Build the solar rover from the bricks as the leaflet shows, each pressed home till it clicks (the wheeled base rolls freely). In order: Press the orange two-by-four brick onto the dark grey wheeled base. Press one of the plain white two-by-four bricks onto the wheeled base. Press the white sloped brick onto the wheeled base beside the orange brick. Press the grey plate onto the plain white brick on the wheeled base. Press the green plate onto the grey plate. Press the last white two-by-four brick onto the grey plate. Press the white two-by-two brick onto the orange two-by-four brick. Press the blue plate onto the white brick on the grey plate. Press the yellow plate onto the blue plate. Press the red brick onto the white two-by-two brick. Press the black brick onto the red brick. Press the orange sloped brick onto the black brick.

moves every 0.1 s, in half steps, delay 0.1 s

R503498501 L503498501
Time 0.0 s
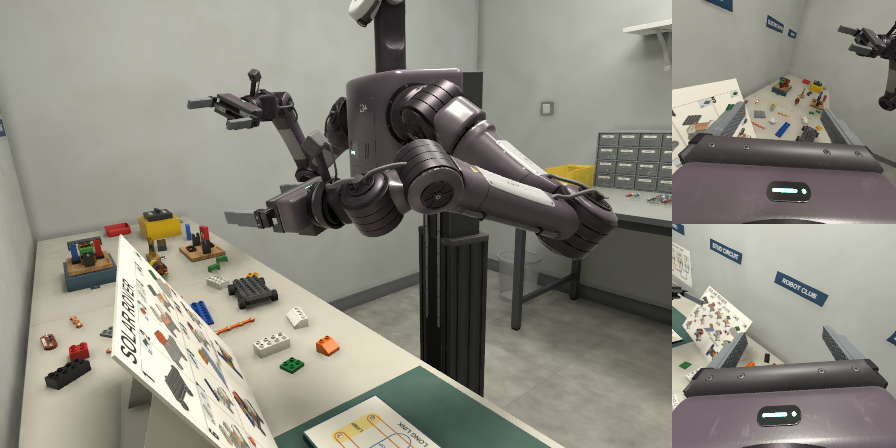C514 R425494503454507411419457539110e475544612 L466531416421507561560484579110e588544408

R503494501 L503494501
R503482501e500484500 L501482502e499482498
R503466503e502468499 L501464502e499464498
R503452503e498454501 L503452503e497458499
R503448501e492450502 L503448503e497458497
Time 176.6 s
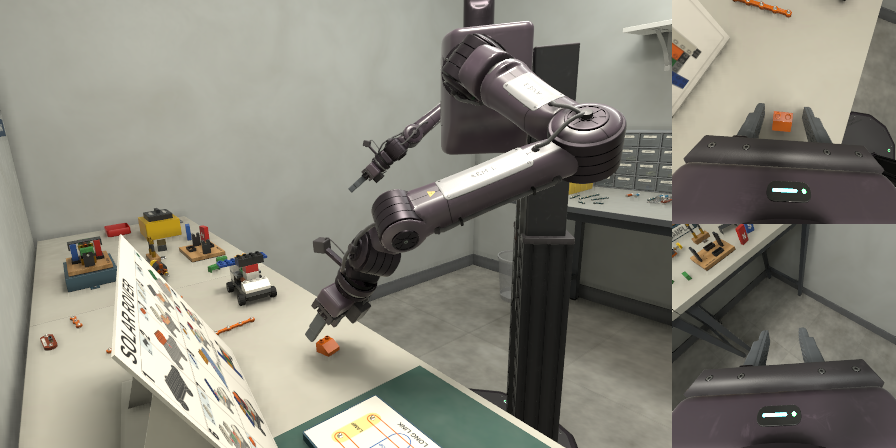C514 R509567641426564519524500597041e623480648 L486597433454580539564499577054e588514404

hold
L501498502
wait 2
L503514501498502501500
L503528501498504501500
L502528499
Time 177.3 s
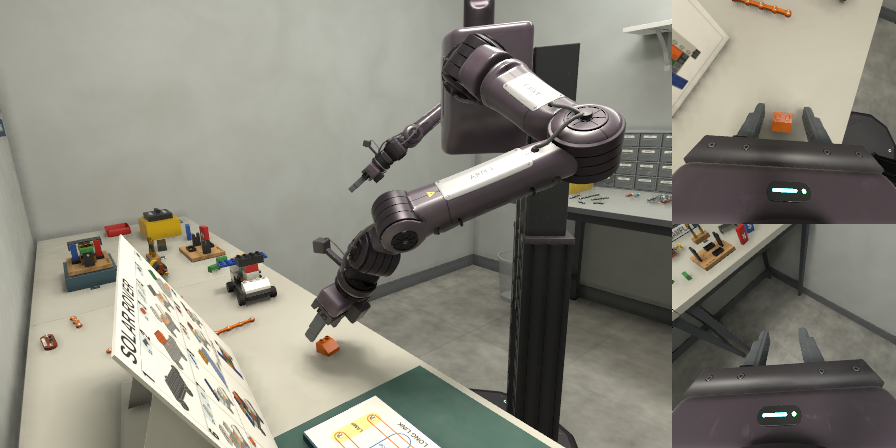C514 R509567641426564519524500597041e623480648 L486599433454580538564500577054e587514404

L502524499
L502514499
hold
L502498499
hold
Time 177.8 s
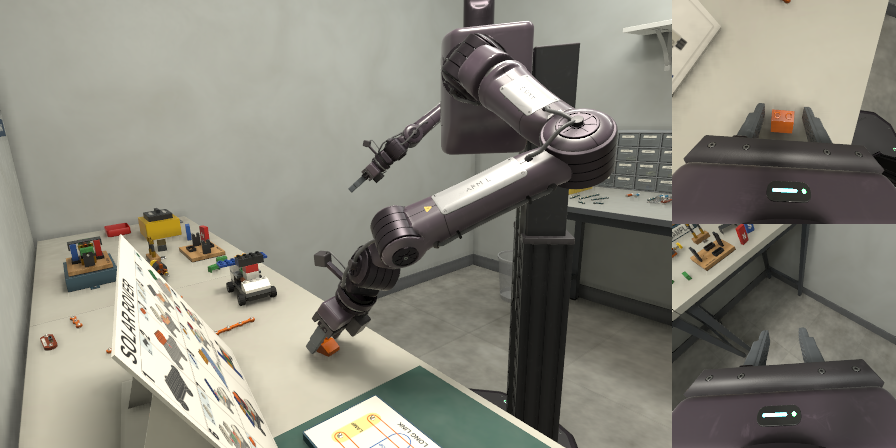C514 R509567641426564519524500597041e623480648 L486604433454580539565500576054e585516405

L502498499500500500460
L502498499500500500460
L502500499500500500460
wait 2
L502498499501500502461
hold
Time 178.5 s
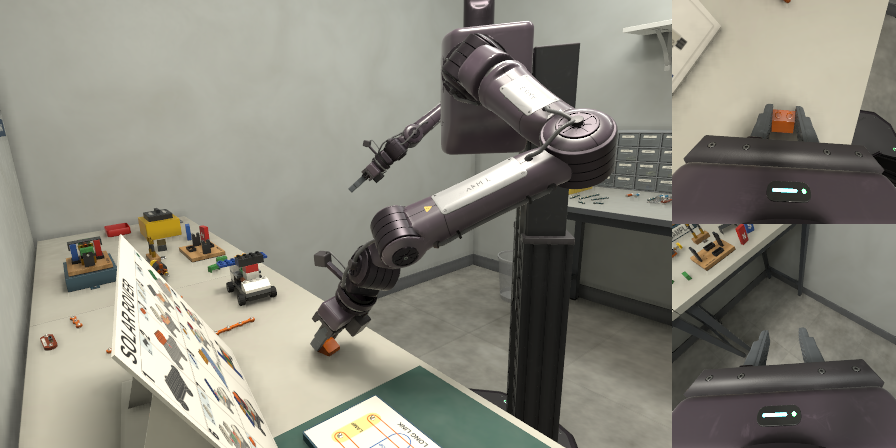C514 R509567641426564519524500597041e623480648 L486604433454580539565500576030e585516405

hold
L500496500
L501480502
L497460505500502500500
L489448518500504500500
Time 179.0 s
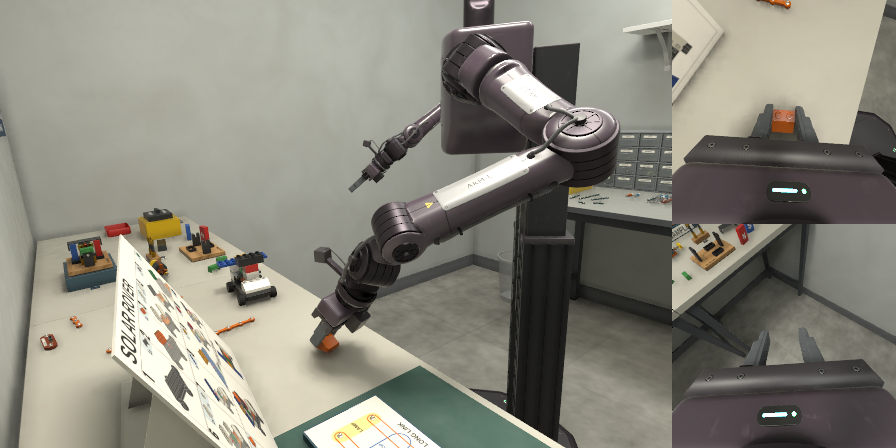C514 R509567641426564519524500597041e623480648 L486601434454580539565500576030e586515405

L477442535500508500500
L465442553500512500500
L454446567500512500500
L450454573500512500500
L448458573500514500500
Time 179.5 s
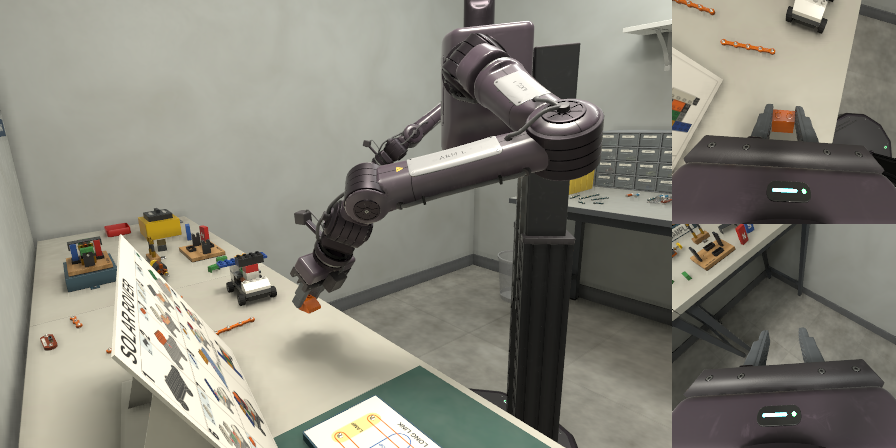C514 R509567641426564519524500597041e623480648 L477586447458580542571500570030e578512401

L447460576500514500500e415492496
L449464575500512500500e412490501
L453466570501510502500e417484503
L457468562501510502500e432504516
L457470562502510499500e436538535
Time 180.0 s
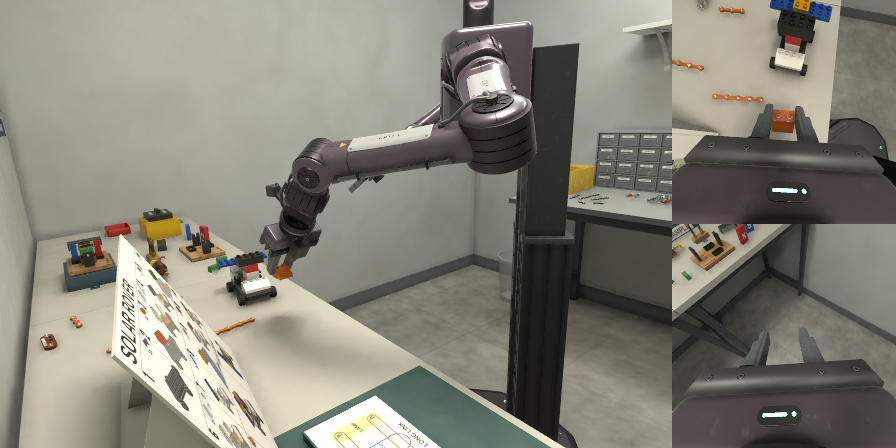C514 R509567641426564519524500597041e623480648 L462577467463580547579501561030e555509400

L453468570502512499500e429552548
L449466575501514502500
L447468576501512502500
L452478568500510500500
L461488556500508500500
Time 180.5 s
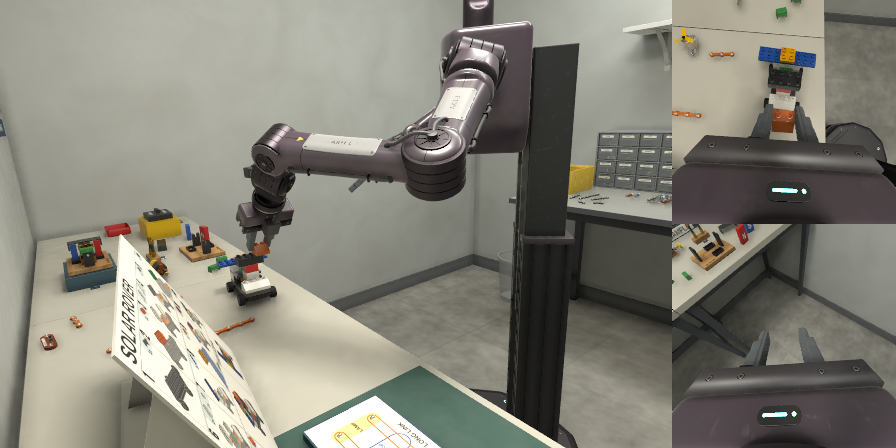C514 R509567641426564519524500597041e623480648 L448569487469580551585500552030e536519413

L474500538501506502500
L491514518
L499514503
hold
L501500497
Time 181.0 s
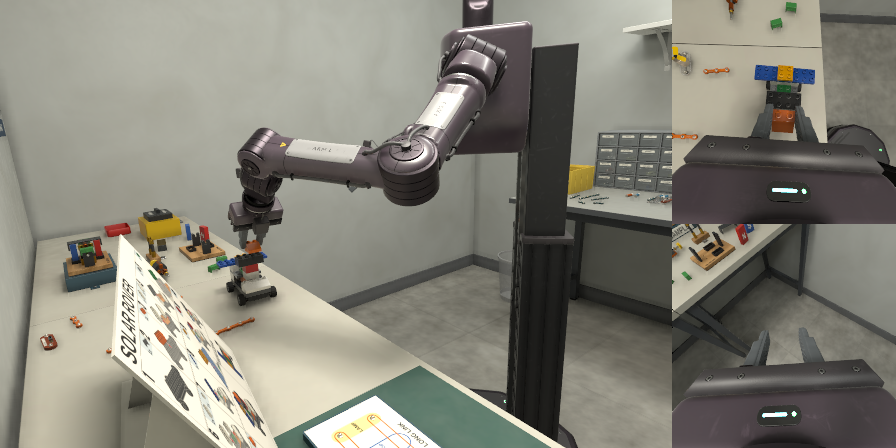C514 R510567641426564519524500597041e624480648 L443571494470580552587501549030e528522421

hold
hold
hold
hold
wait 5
L497500509492500494500
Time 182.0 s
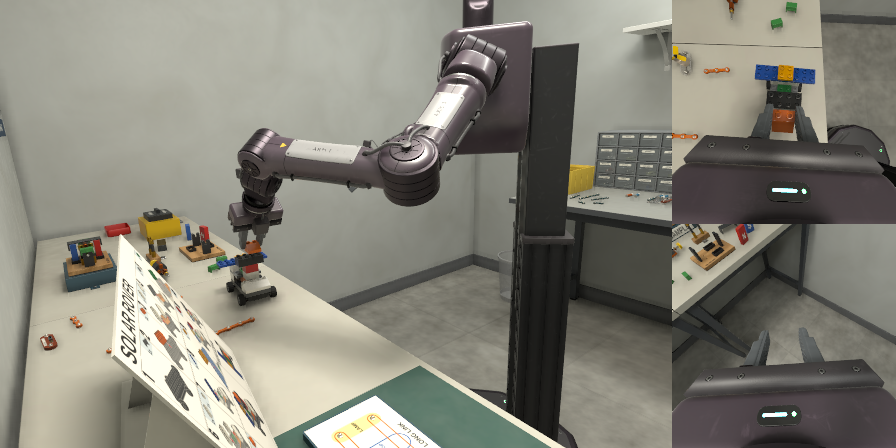C514 R509567642426564519524500597041e623480648 L443571494470580552587501549030e528522421

L490504520484500490500
L484504530479500488500
L483504533474500485500e430474562
L486506530477500486500e432462557
L488508523480500490500e448464548
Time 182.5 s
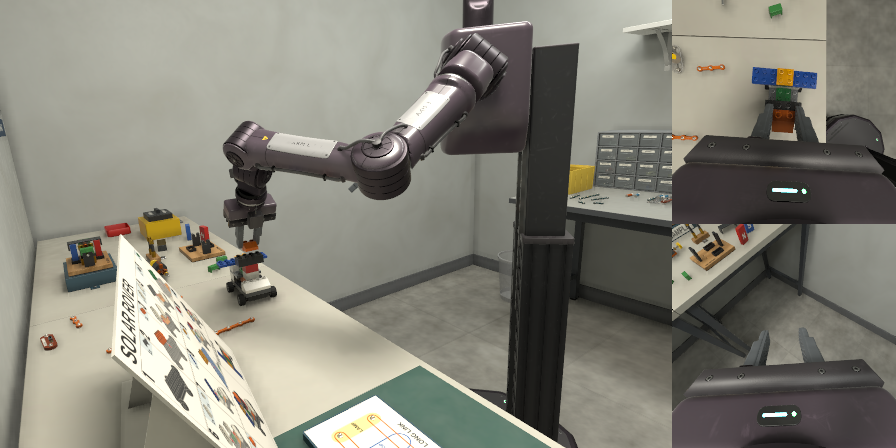C514 R509567642426564519524500597041e623480648 L440573500478589539587500549030e516520432

L495510512e468478531
L499510504497500499500e487490513
L502510499500500500500e495494504
L501508497e496494501
hold
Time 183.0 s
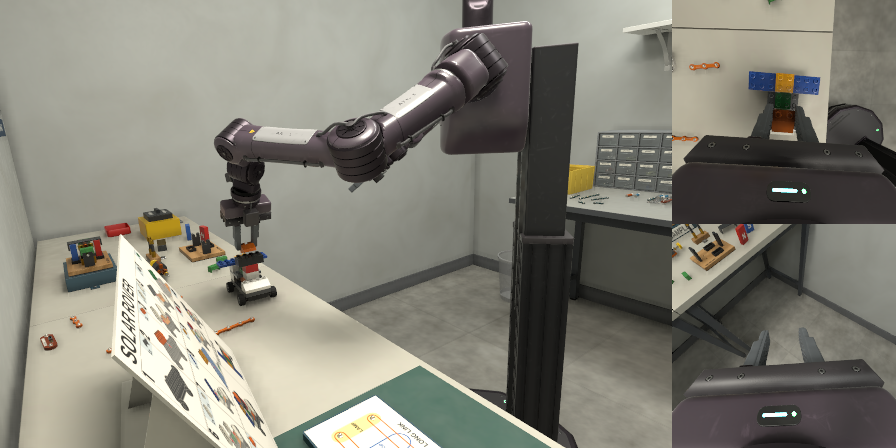C514 R510567642426564519524500597041e624480648 L438576504483594531587500549030e508514438

L503500497
hold
L504500494
L504502494
L503504495503500501500
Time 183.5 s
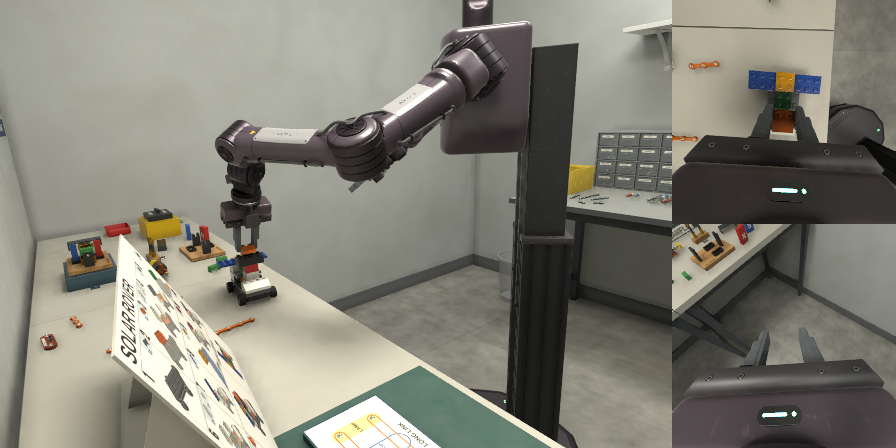C514 R509567642426564519524500597041e623480648 L438576503483594531587500549030e509514437

L503504495513500506500
L504500492525500513500
L508500491531500517500
L508498493531500517500e554524453
L507502496518500511500e533520479
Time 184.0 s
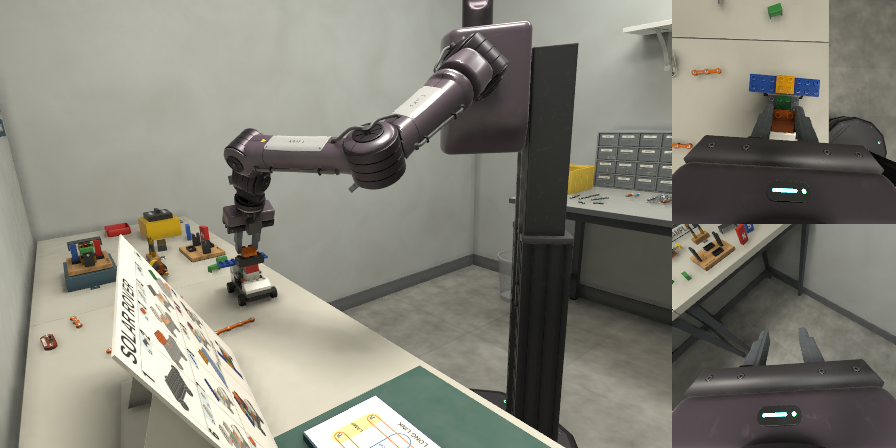C514 R509567642426564518524500597041e623480648 L439577502475586545587500549030e517517428

L503510497
L502518499501500497500
L504524499
L505522496497500497500
L506520494
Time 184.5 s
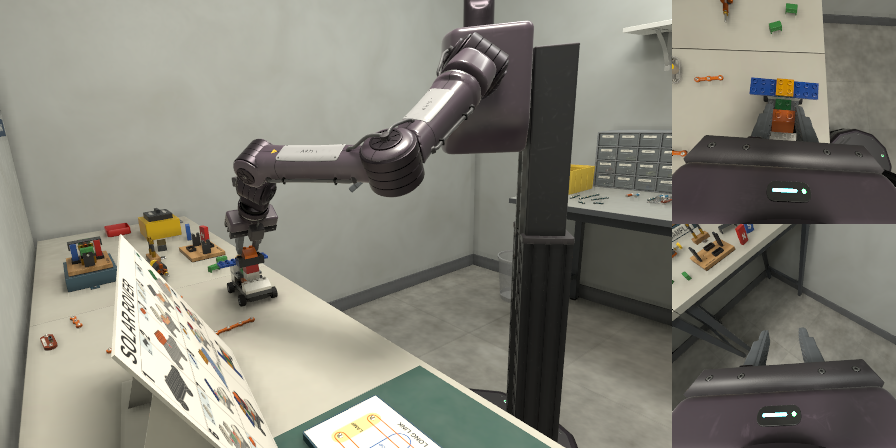C514 R510567642426564519524500597041e623480648 L439577502471580552587500549030e521519425

L505512496
L504504499499500498500
L502500499500500500500
hold
hold
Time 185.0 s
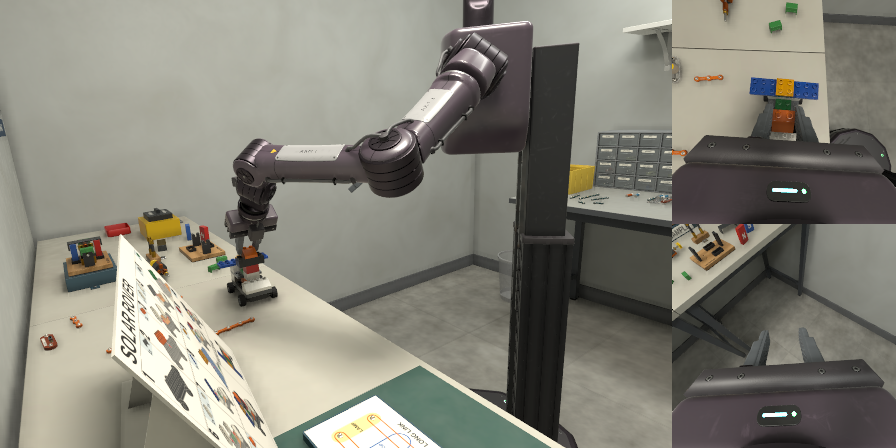C514 R509567642426564519524500597041e623480648 L439577502471580552587500549030e521519424

hold
hold
L502500499500500500512
hold
hold
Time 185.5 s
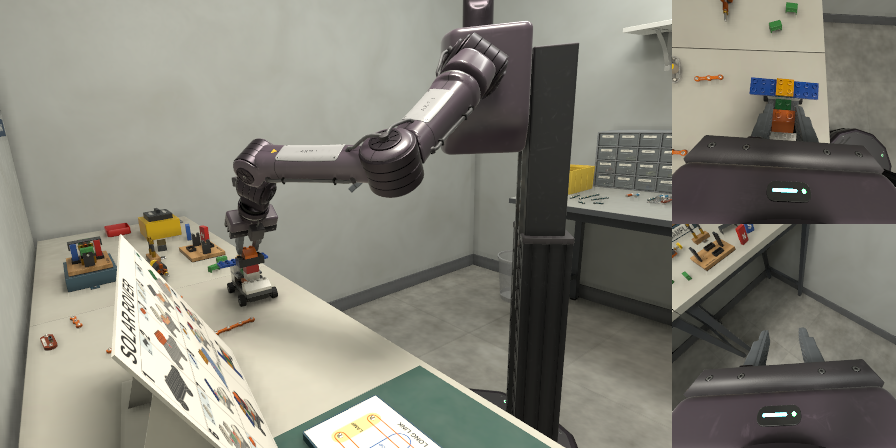C514 R509567642426564519524500597041e623480648 L439577501471580552587500549030e521519424

hold
L502494499
L502474499
L505452496
L519436494
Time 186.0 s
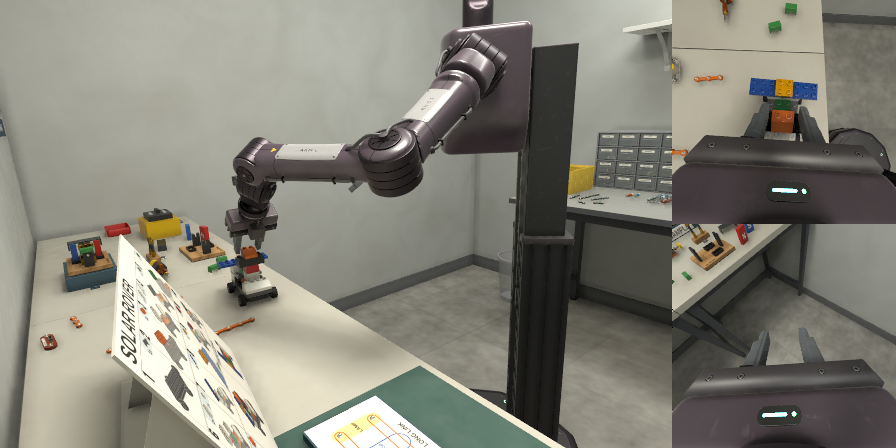C514 R509567642426564519524500597041e623480648 L439575502471580552587500549042e521518424

L539430492
L567442487
L589462484
L589478484
L575486486
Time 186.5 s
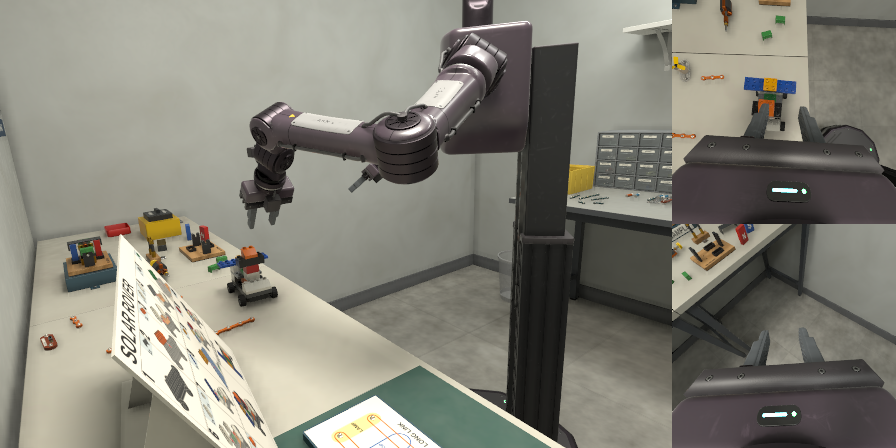C514 R509567642426564518524500597041e623480648 L453560499470580552587500550042e528512414

L555492489
L537496492
L520498498
hold
hold
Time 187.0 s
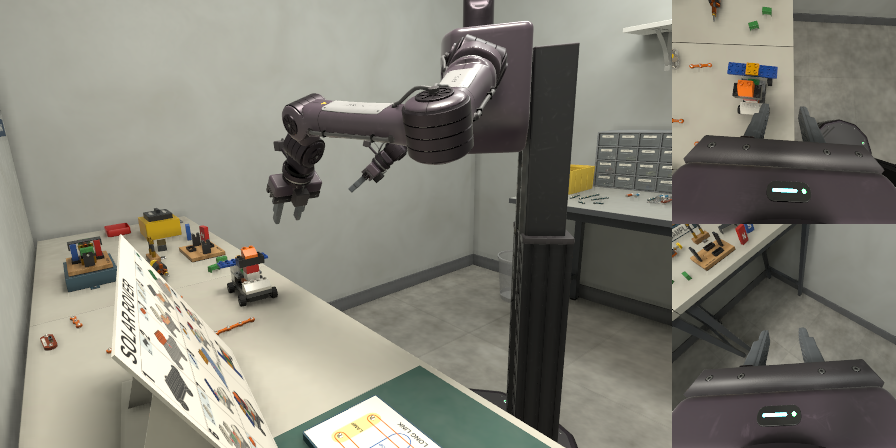C514 R509567642426564519524500597041e623480648 L466558497471580552587500549042e536505405

hold
hold
hold
hold
hold
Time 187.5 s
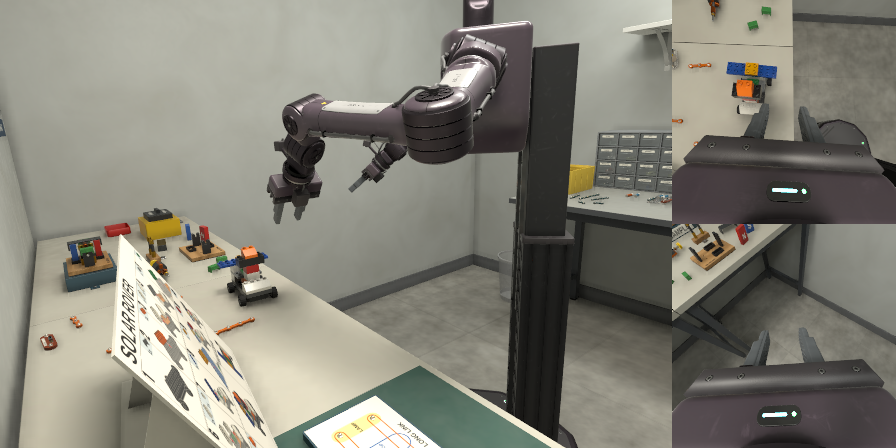C514 R509567642426564519524500597041e623480648 L466558497471580552587500549042e536505405

hold
hold
hold
hold
hold
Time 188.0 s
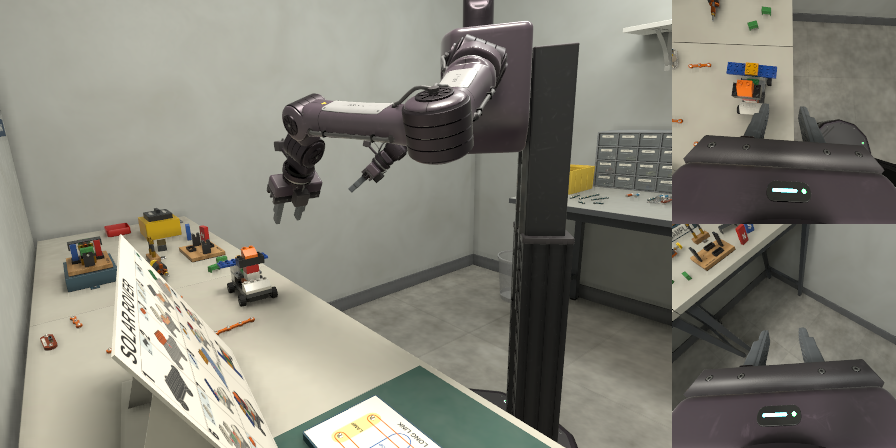C514 R509567642426564519524500597041e623480648 L466558497471580552587500549042e536505405

done
